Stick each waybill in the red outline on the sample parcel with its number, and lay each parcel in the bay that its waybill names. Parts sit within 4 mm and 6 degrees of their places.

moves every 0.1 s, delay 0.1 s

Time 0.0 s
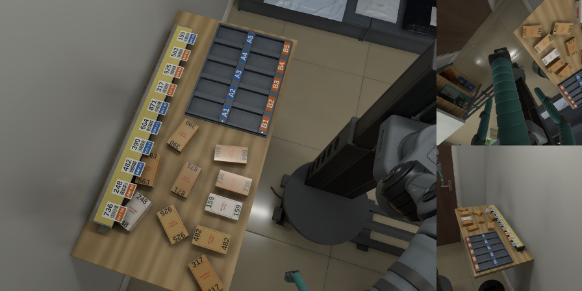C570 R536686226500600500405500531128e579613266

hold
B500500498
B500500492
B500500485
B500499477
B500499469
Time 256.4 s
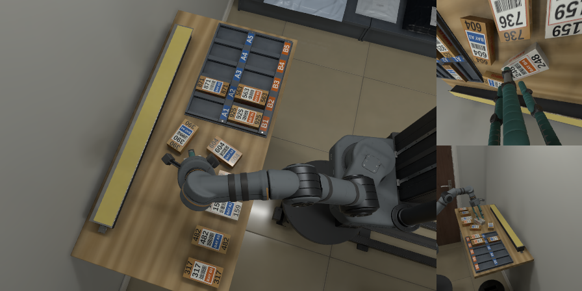C570 R477754327489585552517553417055e544694293

hold
hold
hold
hold
hold
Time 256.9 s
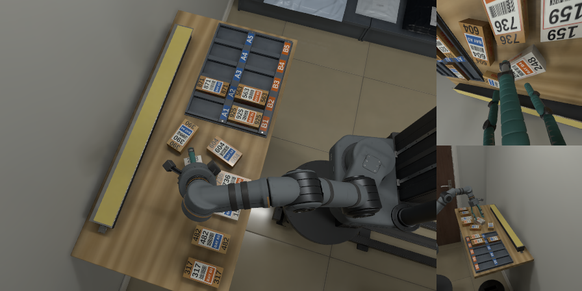C570 R477754326488583555517556419080e545694291

hold
R500508500e499507498
R499516500
R499519500
R500516500500501500500
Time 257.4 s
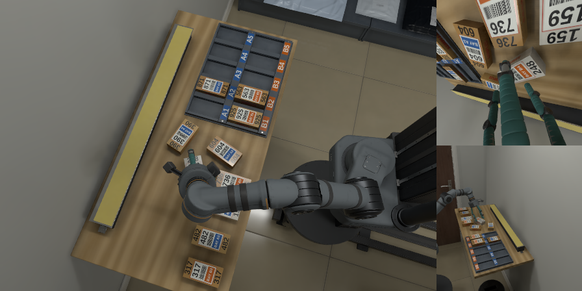C570 R477760326489583555517556419080e544697291

R500509500
R500503499
hold
hold
R500500500500500500485
hold
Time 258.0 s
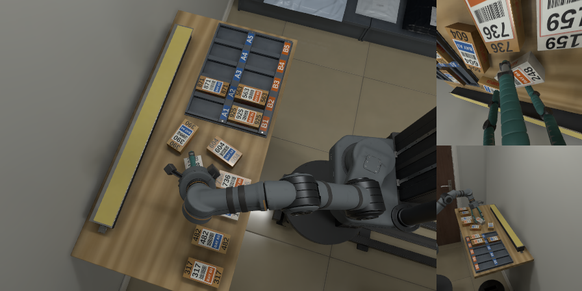C570 R477762326489583555516556419080e544698290

hold
hold
hold
hold
hold
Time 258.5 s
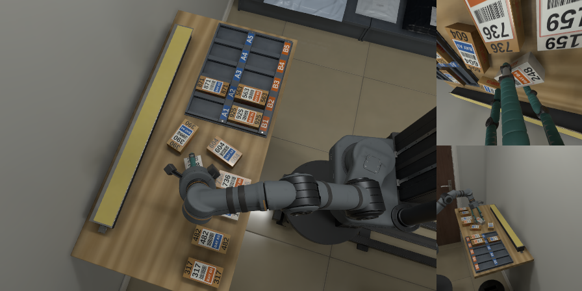C570 R477762325489583555516556419067e544698290

hold
R500483501
R502468504500499500500
R510467518500495500500
R518477534500490500500
R524486544500488500500
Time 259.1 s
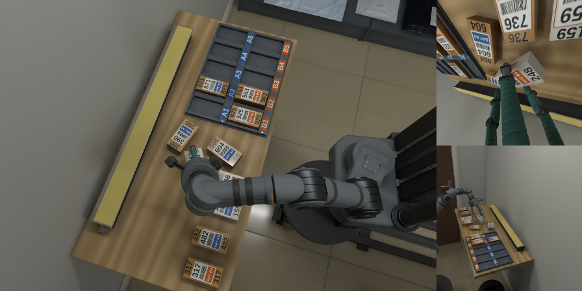C570 R481751333485583554522556420067e551690294

R526493547500487500500
R526498549500486500500
R527498549500486500500
R527497549501487499500
R526497548501487499500
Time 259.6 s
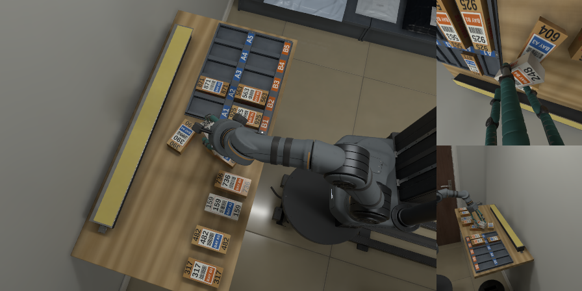C570 R495748359471583548542556428067e572679305

R525498549500487500500
R526498550500486500500
R527498550500486500500
R526498548500486499500e510501523
R526497548501486499500e507505527
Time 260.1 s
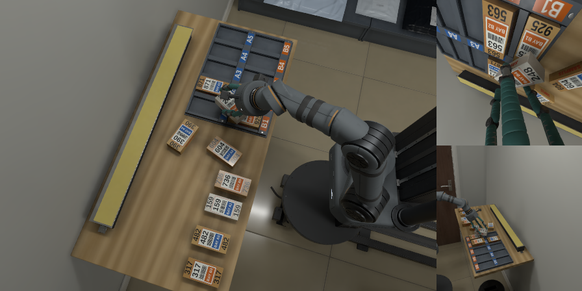C570 R509747385460583539558556441067e581676316

R526498548501486500500
R526498549500486500500
R526499549500486500500e496507539
R526498548501486500500e494506543
R526498548501486500500
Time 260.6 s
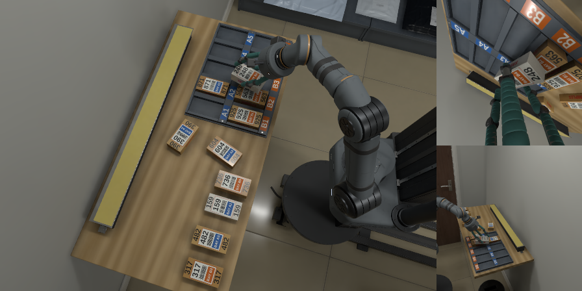C570 R524746411451583528571556457067e581680335

R526498548501485500500
R525501546500486500500
R519510537500490500500
R513520524501493500500
R506524511
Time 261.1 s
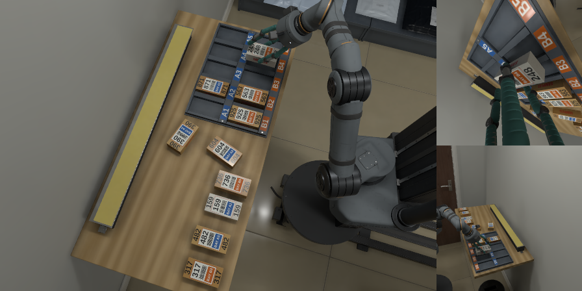C570 R535749431447583518578556473067e580687357

R502523503
R501515500500500500500
hold
hold
hold
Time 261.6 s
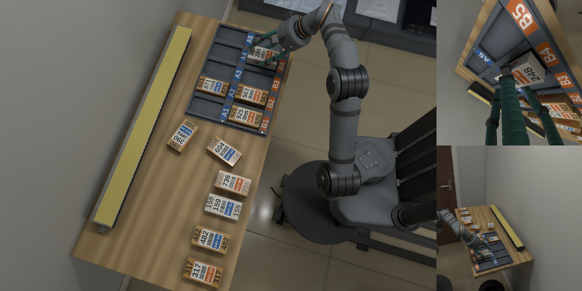C570 R536756433446583517579556475067e581690362

hold
R500504500500501500500
R501508500
R501510499
R501509499
R501507500
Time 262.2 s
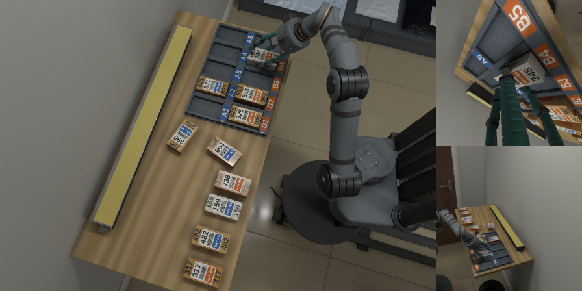C570 R536760432446583517578556474067e582691361

R500504500
R499502500
hold
hold
R500502500500500500512
hold
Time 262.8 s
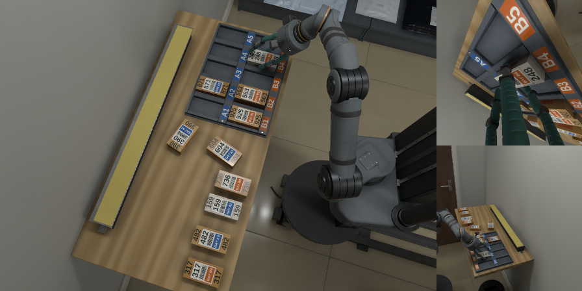C570 R536761432446583517578556474067e582692361

hold
hold
hold
hold
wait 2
R500487500500500500496
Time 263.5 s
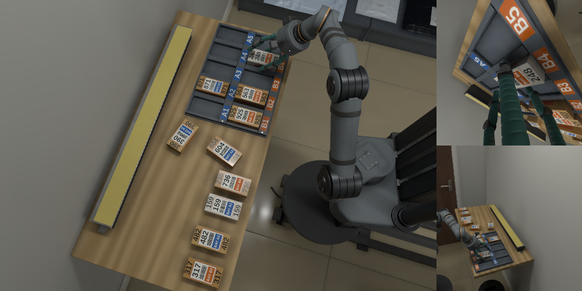C570 R536762432446583517578556474079e582692361

R499475498
R497473488
R494479476
R490488461
R487496450
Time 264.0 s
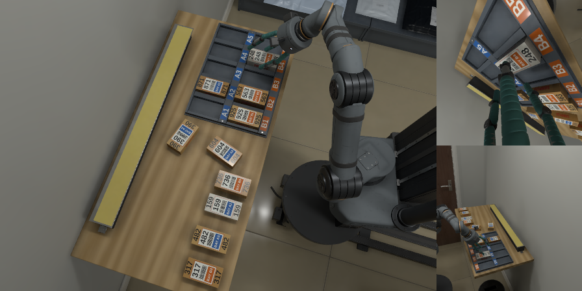C570 R534751423446582518578557474075e582685351

R486500444e503477452
R486501444e503477453
R485502445e504480455
R486501444
R486501444
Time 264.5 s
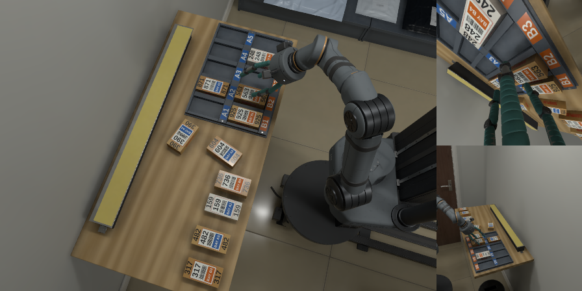C570 R527751396446582518578557474076e584676331

R486501444
R486501445
R486501445
R486501445
R486501445
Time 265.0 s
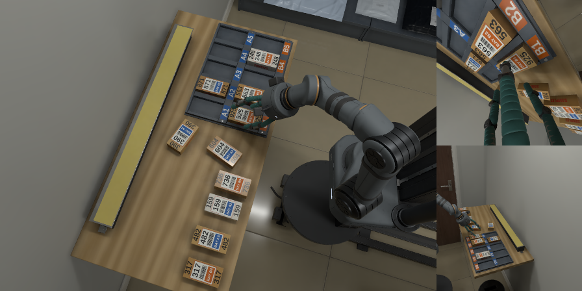C570 R518752364446583518578556474076e592670306

R486500444
R486500444
R486500445499501500500
R485501445
R486501445
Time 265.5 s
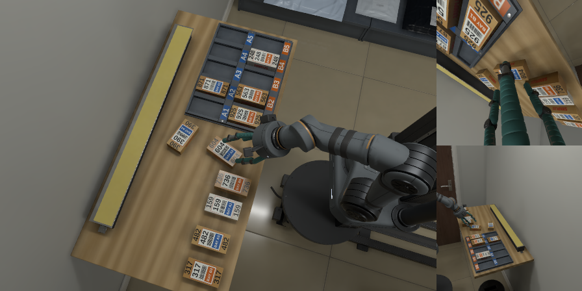C570 R510752334447583518578556474075e599669296

R486502447
R489505456
R492507468
R496505484
hold
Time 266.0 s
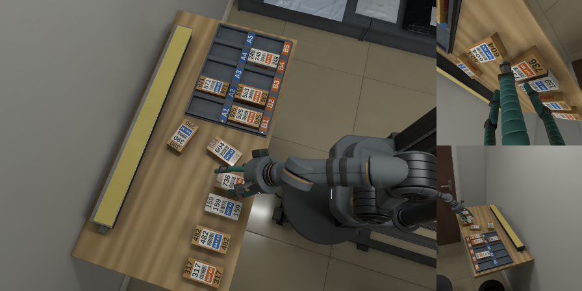C570 R505754314447583518578556473076e598670294

R500500500
hold
hold
R500507500
R500515500
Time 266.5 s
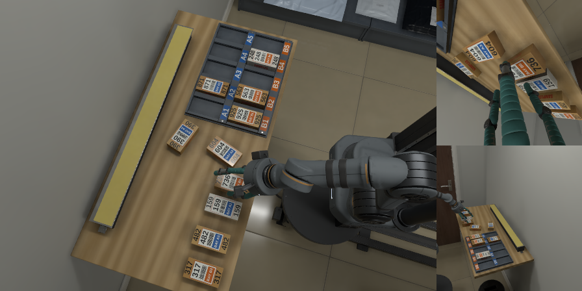C570 R505755314447583518578556473076e598670294

R500518500
R500515500500499500500
R501509500
hold
hold
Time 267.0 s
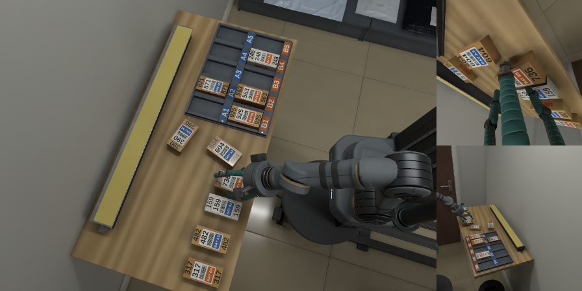C570 R505761314447583517578556474076e595670294

hold
R500500500500500500489
hold
hold
hold
hold
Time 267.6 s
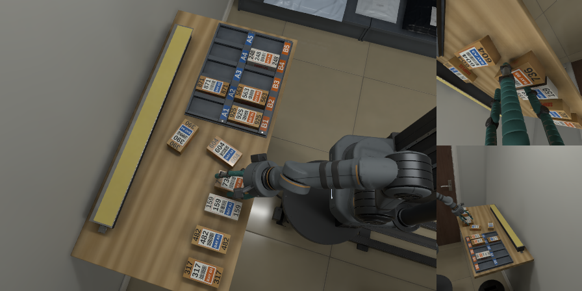C570 R505761314447583517578556474067e595670294

hold
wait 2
R500484500
R500469502
R503464514
R507470529
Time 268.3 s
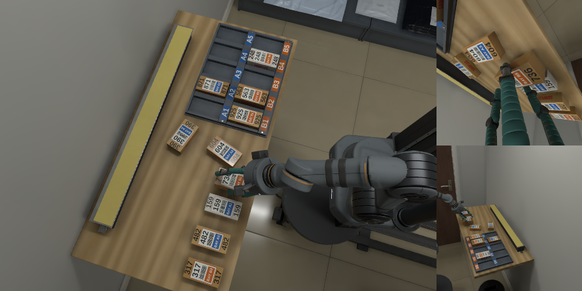C570 R506751316447583518579556474067e600669294

R510482542
R512494549
R513500553
R514500554
R514500554
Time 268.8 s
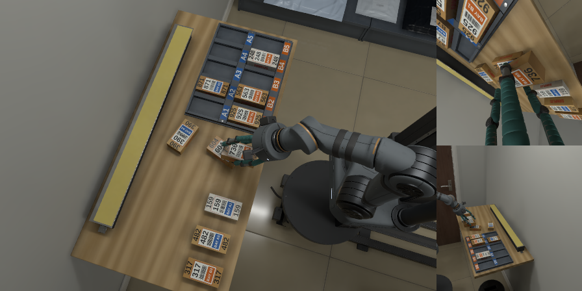C570 R512747342446583517578556473067e599669297

R514500553e484501516
R514500553e484502522
R515500552
R513500553
R513500553
